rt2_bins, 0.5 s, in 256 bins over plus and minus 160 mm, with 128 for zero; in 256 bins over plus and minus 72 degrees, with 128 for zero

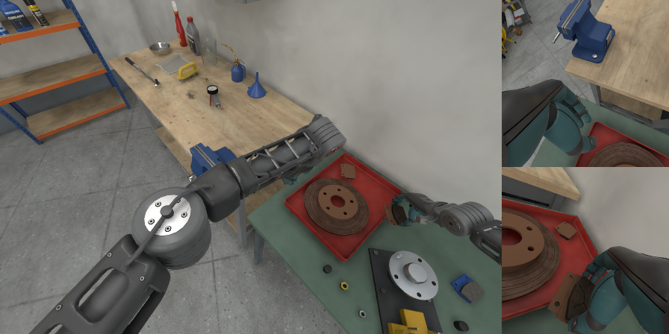R 583 -506 99, -1 1 -100, 100 -5 -1, 66, tips 15 6 125, 23 89 125, 6 86 125, -10 43 56. L 634 -126 239, 25 -44 -87, 4 -89 46, 23, tips 15 -28 124, 20 -66 126, 3 -66 126, -12 -66 122. Base. Camera 234 5 779, 61 4 -79, 7 -100 0

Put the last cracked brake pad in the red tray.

0 206 120 104 128 128 89 118 128 128 128 128 128 128 128 128 128 128 128 128 128 128 128 128 128 128 195 128 128 128 128 128 128 128 128 128 128 128 128 128 128 128
